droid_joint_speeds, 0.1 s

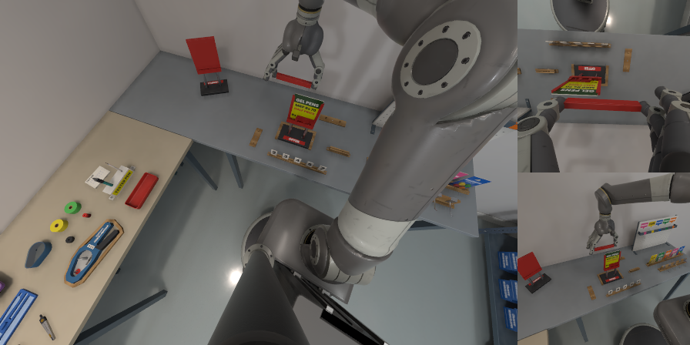R joints -22 24 20 82 -35 90 -83, 521 345 364, 0 0 -100, -15 99 0, 126, tips 0 -77 176, 30 95 176, 0 72 178, -30 95 176. Torso joints 823. Base. Camera -11 185 816, 31 18 -93, 50 -87 0

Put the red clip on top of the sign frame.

[0.29, -0.13, -0.06, 0.14, 0.08, -0.03, -0.34, 0.27, 0.000, 0.000, 0.000, 0.000, 0.000, 0.000, 0.000, 0.000, 0.000, 0.000, 0.000, 0.000, -0.001, 0.000, 0.000, 0.00]
